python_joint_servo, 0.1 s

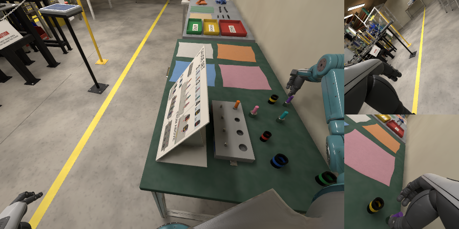R joints 21 51 27 73 28 -72 12, 438 -710 960, 4 -4 -100, 71 -70 5, 36, tips 15 22 124, 21 72 125, 4 72 125. L joints -35 48 2 137 -2 -50 53, 332 333 852, 20 2 -98, -97 -10 -20, 96, tips 15 12 123, 21 -106 124, 4 -106 125. Torso joints 337. Base. Head -20 49. Camera 131 -27 1390, 62 -23 -75, -35 -94 0
right.servo_j([0.370, 0.883, 0.471, 1.275, 0.485, -1.265, 0.209])
right.gripper.move(0.036)
right.move_thumb(0.015, 0.022, 0.124)
right.move_index(0.021, 0.072, 0.125)
right.move_middle(0.004, 0.072, 0.125)
left.servo_j([-0.615, 0.840, 0.028, 2.387, -0.026, -0.878, 0.925])
left.gripper.move(0.096)
left.move_thumb(0.015, 0.012, 0.123)
left.move_index(0.021, -0.106, 0.124)
left.move_middle(0.004, -0.106, 0.125)
torso.move(0.337)
base.move(0.000, 0.000, 0.000)
head.move(-0.353, 0.851)

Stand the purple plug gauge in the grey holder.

right.servo_j([0.427, 0.909, 0.453, 1.088, 0.493, -1.143, 0.137])
right.move_thumb(0.015, 0.023, 0.124)
right.move_middle(0.004, 0.073, 0.125)
head.move(-0.356, 0.851)
